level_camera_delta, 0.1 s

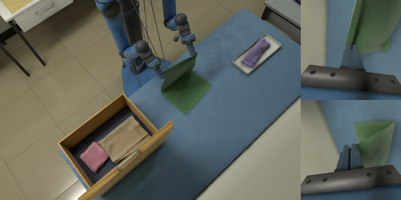R -21 1355 810, 51 70 -51, -45 71 54, 7. L 177 1355 972, 34 69 -64, -44 72 54, 3. Base. Camera 2425, -6 90 43, 100 7 0

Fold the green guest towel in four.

R517454479492500494499 L518455480493499493497 B500500500
